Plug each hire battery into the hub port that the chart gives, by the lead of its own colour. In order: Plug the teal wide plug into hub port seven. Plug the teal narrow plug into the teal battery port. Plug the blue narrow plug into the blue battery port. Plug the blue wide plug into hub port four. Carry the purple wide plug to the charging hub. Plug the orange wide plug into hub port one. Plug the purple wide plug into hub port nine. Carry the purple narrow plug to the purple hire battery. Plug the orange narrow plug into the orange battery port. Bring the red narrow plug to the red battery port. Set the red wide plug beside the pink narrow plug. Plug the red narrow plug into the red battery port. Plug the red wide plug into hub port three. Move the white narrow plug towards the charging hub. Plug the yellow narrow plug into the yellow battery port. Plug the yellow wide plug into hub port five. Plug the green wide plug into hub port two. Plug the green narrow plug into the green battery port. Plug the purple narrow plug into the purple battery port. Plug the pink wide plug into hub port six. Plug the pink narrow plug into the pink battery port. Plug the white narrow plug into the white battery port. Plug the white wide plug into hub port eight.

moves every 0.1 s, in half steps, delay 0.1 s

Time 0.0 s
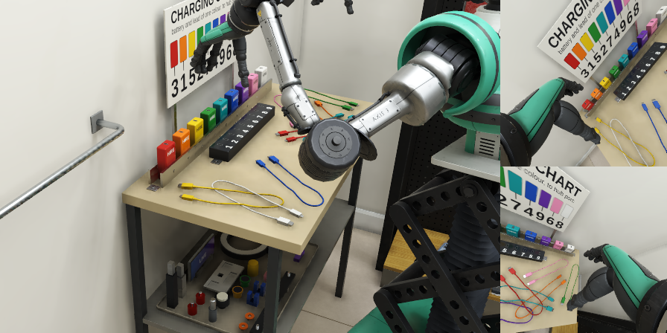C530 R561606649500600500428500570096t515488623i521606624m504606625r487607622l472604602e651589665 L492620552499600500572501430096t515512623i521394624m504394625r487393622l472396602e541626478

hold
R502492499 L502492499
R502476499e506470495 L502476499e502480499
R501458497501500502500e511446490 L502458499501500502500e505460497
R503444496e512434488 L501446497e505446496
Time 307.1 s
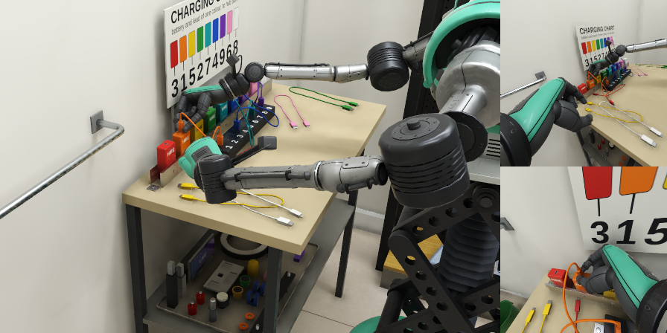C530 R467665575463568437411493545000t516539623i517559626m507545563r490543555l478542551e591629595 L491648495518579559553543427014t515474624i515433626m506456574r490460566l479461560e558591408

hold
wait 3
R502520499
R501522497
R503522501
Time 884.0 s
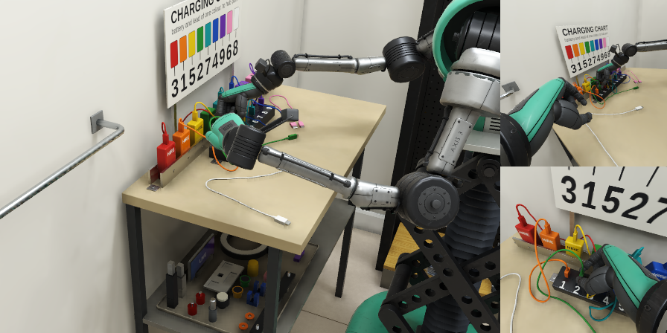C530 R493675594480588457409500541001t516537624i516560626m506545563r490543556l478542551e608634623 L502648522518578560554543428008t515469625i515436625m506456574r490460566l479461560e584644468

R503520503
R503520503
hold
hold
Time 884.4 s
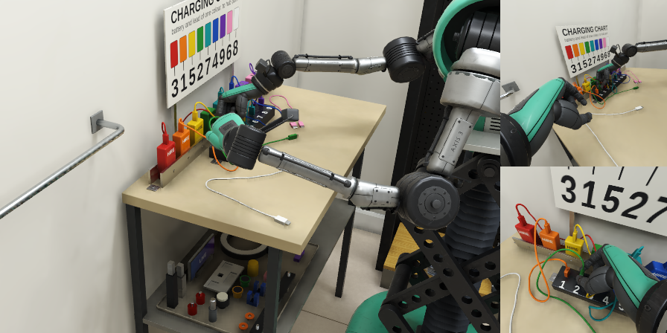C530 R493675594480588457409500541000t517539623i516562626m506545563r490543556l478542551e608634624 L502648522518578560554543428008t515469625i515436625m506456574r490460566l479461560e584644468

hold
Rt504537478i510453472
hold
hold
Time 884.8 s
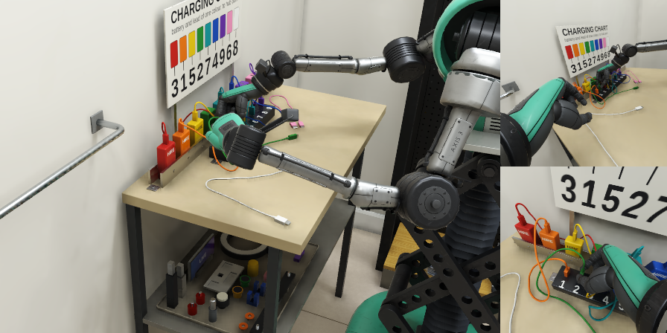C530 R493675594480588457409500541000t518540623i515564627m506545563r490543556l478542551e608634624 L502648522518578560554543428008t515469625i515436625m506456574r490460566l479461560e584644468

R504518500
R506518499
R508518499t503535479
R509518500
hold
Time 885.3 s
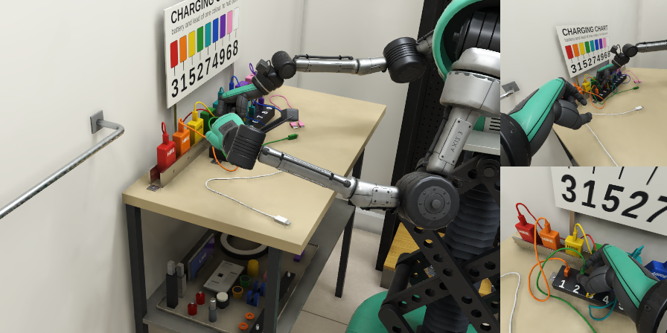C530 R493675594480588457409499541000t518542622i515565627m506545563r490543556l478542551e608634624 L502648522518578560554543428008t515469625i515436625m506456574r490460566l479461560e584644468

R508518499
hold
hold
hold
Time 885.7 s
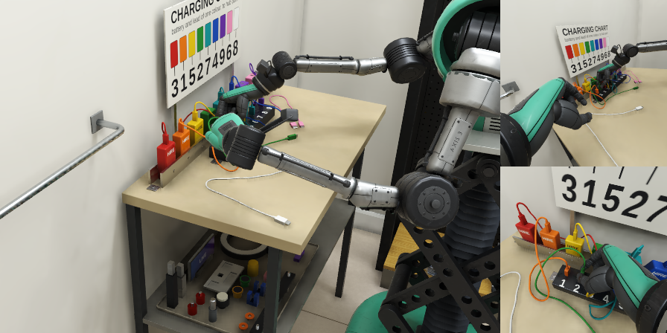C530 R494675594480588457409499541000t518543622i515566627m506545563r490543556l478542551e609635624 L502648522518578560554543428008t515469625i515436625m506456574r490460566l479461560e584644468

hold
hold
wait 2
R504512500t502526486i509456479r499501500
R502506499t501519491i507463485
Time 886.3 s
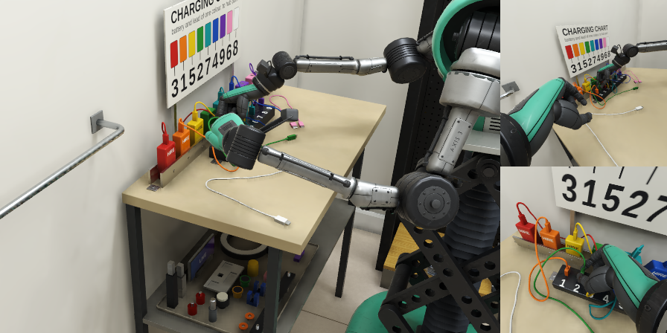C530 R494675594480588457409499541000t518543622i515566627m506545563r490543556l478542551e609635624 L502648522518578560554543428008t515469625i515436625m506456574r490460566l479461560e584644468

R502504499t500514495i506468489
Rt499512496i505472491
Rt499511496i504476492
Rt499512496i503479493
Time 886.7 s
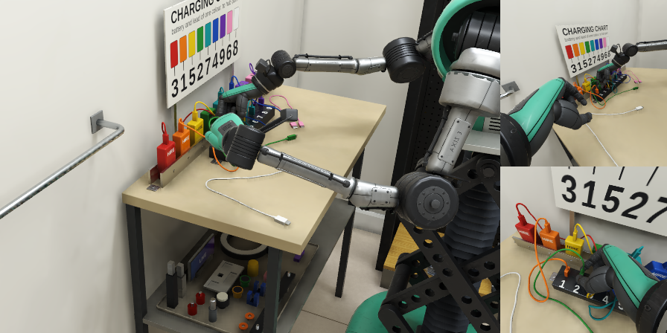C530 R493675594480588457409500541001t517538624i515563627m506545563r490543556l478542551e608634624 L502648522518578560554543428008t515469625i515436625m506456574r490460566l479461560e584644468

Rt499512496i501481494
Rt500511496i503482494
Ri503483495
Rt500507497i502488496m500500502r500499502l500499501
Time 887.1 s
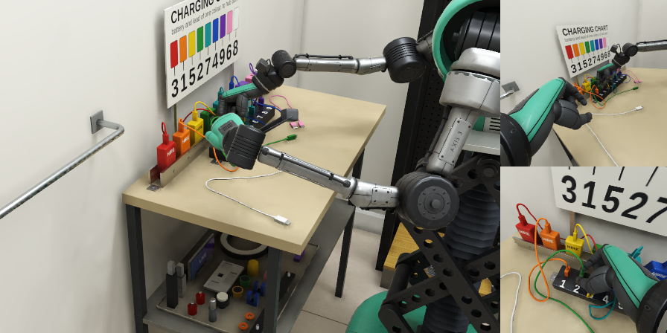C530 R493675594480588457409500541002t516536624i516561627m506545563r489543556l478542551e608634624 L502648522518578560554543428008t515469625i515436625m506456574r490460566l479461560e584644468

Rt499499499i500497498m500499504r500499504l501498505
Rt499494500i499503499m500499509r501496507l501497506
Rt499494500i499504499m500499506r500498507l501498506
Rt499494500m500500505r500499505l500499504
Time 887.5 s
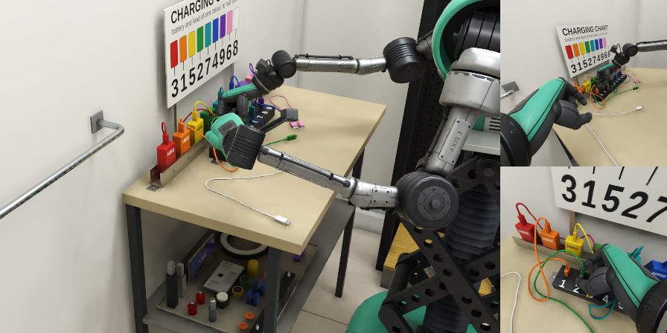C530 R493675594480588457409500542005t516533624i516562626m506544567r490541560l478540555e608634624 L502648522518578560554543428008t515469625i515436625m506456574r490460566l479461560e584644468

Rt500498500m500500505r500501503l500500504
Rm500500505r500500502
Rm499501506l501500503
Rm499501506
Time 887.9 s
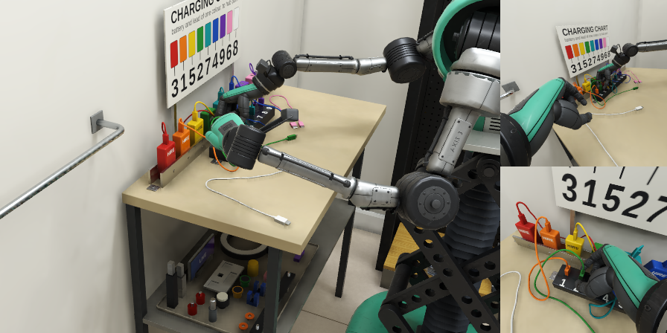C530 R494675594481588457409500542011t515528624i515565625m507543572r490540565l479539559e608634624 L502648522518578560554543428008t515469625i515436625m506456574r490460566l479461560e584644468

Ri500499500
hold
Rl500501500
R498506501500500500500
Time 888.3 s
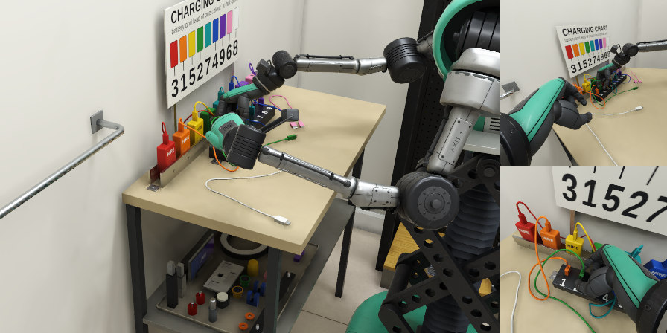C530 R494675594481588457409500542011t515529624i515565625m506543576r490540566l479539561e608634624 L502648522518578560554543428008t515469625i515436625m506456574r490460566l479461560e584644468

R496502502504500509500
R496496502506498519500m500501501
R498496501505498515500
hold
